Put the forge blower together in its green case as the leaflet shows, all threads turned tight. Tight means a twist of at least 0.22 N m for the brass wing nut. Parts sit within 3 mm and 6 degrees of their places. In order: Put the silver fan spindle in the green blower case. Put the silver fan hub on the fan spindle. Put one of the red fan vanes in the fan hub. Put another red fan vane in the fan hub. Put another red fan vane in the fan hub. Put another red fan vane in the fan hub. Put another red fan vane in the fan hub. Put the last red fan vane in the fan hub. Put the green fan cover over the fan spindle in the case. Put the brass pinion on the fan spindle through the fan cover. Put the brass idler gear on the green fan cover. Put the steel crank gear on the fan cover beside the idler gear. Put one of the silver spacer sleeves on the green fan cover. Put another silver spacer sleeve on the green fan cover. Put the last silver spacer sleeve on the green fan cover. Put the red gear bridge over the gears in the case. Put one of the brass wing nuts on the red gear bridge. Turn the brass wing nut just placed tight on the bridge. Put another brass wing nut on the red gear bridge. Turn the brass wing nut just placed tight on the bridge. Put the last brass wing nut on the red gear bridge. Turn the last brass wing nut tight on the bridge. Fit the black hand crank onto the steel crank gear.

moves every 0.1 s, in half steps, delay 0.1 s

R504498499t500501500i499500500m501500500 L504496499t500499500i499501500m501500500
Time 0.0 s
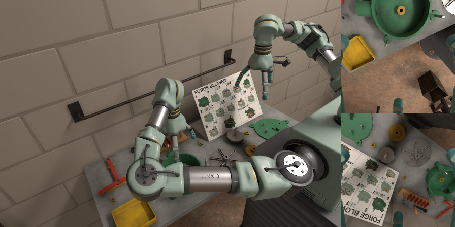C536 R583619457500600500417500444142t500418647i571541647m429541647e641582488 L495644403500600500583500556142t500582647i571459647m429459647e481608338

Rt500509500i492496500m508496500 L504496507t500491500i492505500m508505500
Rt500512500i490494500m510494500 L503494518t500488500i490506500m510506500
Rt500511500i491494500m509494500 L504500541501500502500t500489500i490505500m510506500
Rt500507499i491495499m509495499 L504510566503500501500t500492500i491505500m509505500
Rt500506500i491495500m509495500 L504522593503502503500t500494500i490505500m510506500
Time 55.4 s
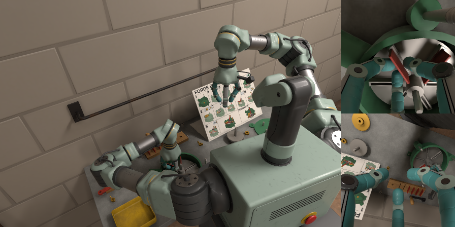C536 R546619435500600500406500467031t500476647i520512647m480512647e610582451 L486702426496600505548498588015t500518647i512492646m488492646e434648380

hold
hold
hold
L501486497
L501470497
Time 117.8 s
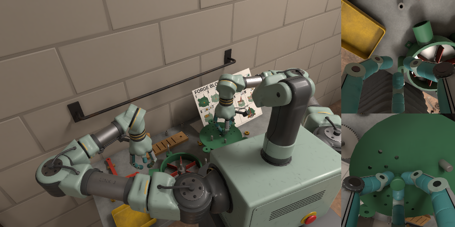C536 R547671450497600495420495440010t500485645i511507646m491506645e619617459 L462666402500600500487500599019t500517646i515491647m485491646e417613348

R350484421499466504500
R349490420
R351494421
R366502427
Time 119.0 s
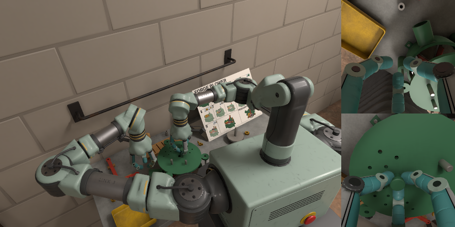C536 R499676427497600494437493423010t500485645i511507646m491506645e569619450 L462666402500600500487500599019t500517646i515491647m485491646e417613349

hold
R503494497498500501500
R504494499
R506496498500498500500
R506500498500498500500
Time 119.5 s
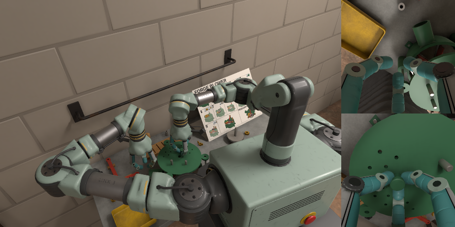C536 R499676427497600494437493423010t500485645i511507646m491506645e569619450 L462666402500600500487500599019t500517646i515491647m485491646e417613348

R505502496
R503504497m518485486
R504504499
R504506499
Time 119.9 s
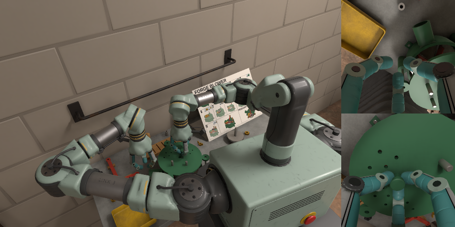C536 R500677427497600494438494422010t500485645i511507646m491506645e569620450 L462666402500600500487500599019t500517646i515491647m485491646e417613348

R504504499
R504504499
hold
hold
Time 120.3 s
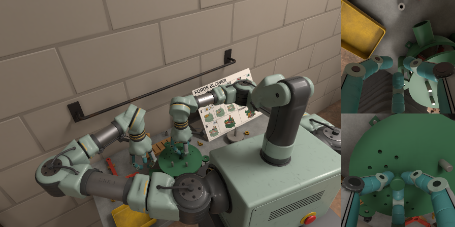C536 R500679427497600494438494422010t500485645i511507646m490506645e569621450 L462666402500600500487500599019t500517646i515491647m485491646e417613348

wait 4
R504492499
R506492498
hold
hold
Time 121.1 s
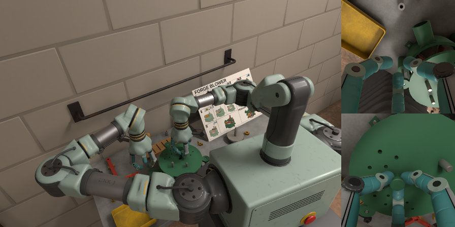C536 R500680427497600494438494422010t500485645i511507646m490506645e569621451 L462666402500600500487500599019t500517646i515491647m485491646e417613348

hold
R503506497
R501520497
R501532497
R501536497i479480481m517485486
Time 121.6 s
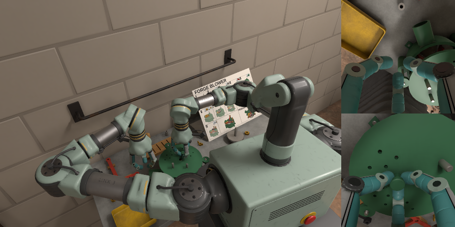C536 R500682427497600494438494422010t500485645i511507646m490506645e569622451 L462666402500600500487500599019t500517646i515491647m485491646e417613348

R501538497
R502536499
R502532499
R501524497
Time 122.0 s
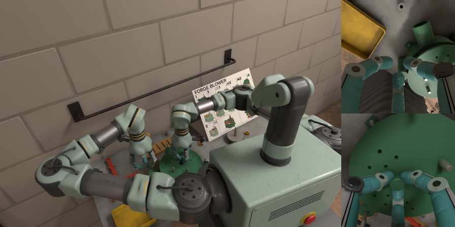C536 R500689427497600494438494422010t500485645i511506646m490505645e569627450 L462666402500600500487500599019t500517646i515491647m485491646e417613348

R501518497
R501514497501500502500
R504508499
R504502499
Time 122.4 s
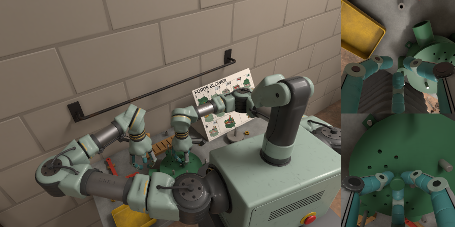C536 R500693427497600495438494422010t500485645i511506646m490505645e569630450 L462666402500600500487500599019t500517646i515491647m485491646e417613348

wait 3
R504498499t500514493i482487486m513489490
Rt500505498i494494496m505496497
Rt500499500i501500500m499500500
Rt500498500i502500500m498501500
Rt500497500i503501500m497501500
Rt500495500i503501499m497501499
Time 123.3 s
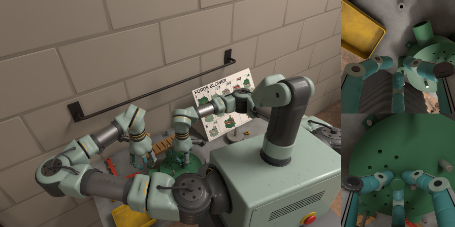C536 R500693427497600495438494422014t500483645i513508646m489507646e569631450 L462666402500600500487500599019t500517646i515491647m485491646e417613348

Rt500490501i509505500m490505500
Rt500489502m492505501
Rt500489502i506503501
Rt500491502m497502501
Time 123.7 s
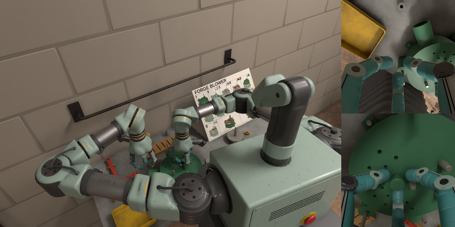C536 R500693426497600495438494422029t500476645i520511646m481511646e569631450 L462666402500600500487500599019t500517646i515491647m485491646e417613348

R502500499
R502500499
R502496499
R502480499
R504464499
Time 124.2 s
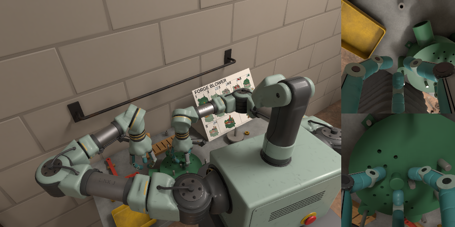C536 R500693426497600495438494422037t500471646i522512647m478513647e569630450 L462666402500600500487500599019t500517646i515491647m485491646e417613349

R504450501t500502501
R511450503t500506500
R531456511t500507499
R555466521
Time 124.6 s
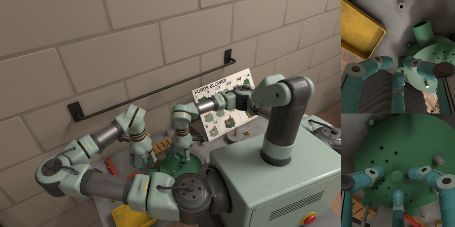C536 R500687427496600495438494422037t500471648i522512647m478513647e570626451 L462666402500600500487500599019t500517646i515491647m485491646e417613348

R589474535
R617478547
R639482555
R649484562
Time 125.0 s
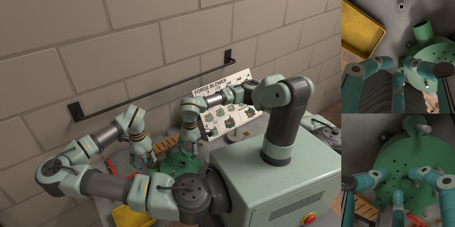C536 R511683431496600495438494422034t500475646i522512647m478513647e581623455 L462666402500600500487500599019t500517646i515491647m485491646e417613349

R653488565
R652492572499496498500
R649498579502478499500
R645502587504458499500
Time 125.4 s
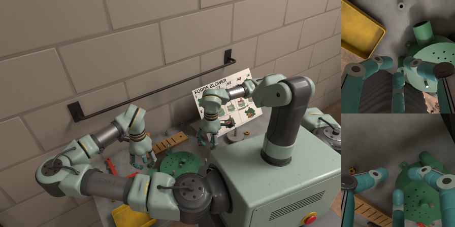C536 R534681441496600495438493422034t500475646i522512647m478513647e605622460 L462666402500600500487500599019t500517646i515491647m485491646e417613348

R640508592504438501500
R636512598504424501500
R627518603504416501500
R620522607506412500500
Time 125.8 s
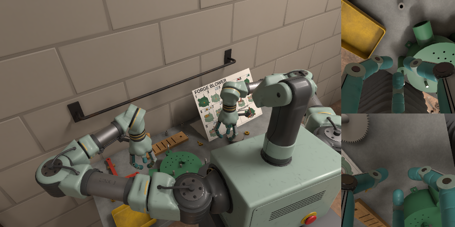C536 R556682456497600496461495408034t500475646i522512647m478513647e628618458 L462666402500600500487500599019t500517646i515491647m485491646e417613348

R612528610506410500500
R608534611506410500500
R604546610506412500500
R597556604506416498500
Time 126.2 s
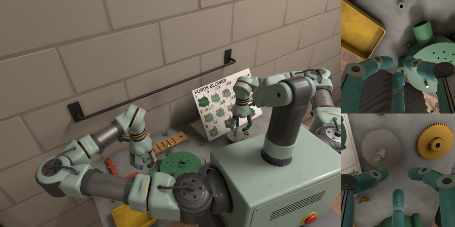C536 R575687473498600497508497400034t500475646i522512647m478513647e642616453 L462666402500600500487500599019t500517646i515491647m485491646e417613348

R583570585504428499500
R564576564504442499500
R540572540504460499500
R521562521504474499500
